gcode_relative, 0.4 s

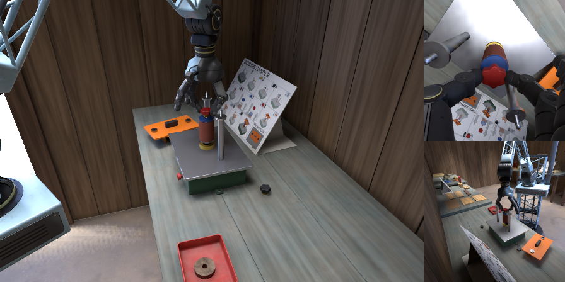R 700 1 246, 0 0 -100, -21 98 0, 30, tips 0 -28 175, 30 95 177, 0 25 177, -30 96 176. Camera 57 -635 663, 62 59 -52, 68 -73 -1

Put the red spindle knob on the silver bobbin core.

G91 G1 X0.9 Y-0.2 Z-0.8 A0.0 B0.0 C0.0 S35.2
M100 (thumb) 0.0 -19.3 5.7
M100 (middle) 0.0 28.1 9.9
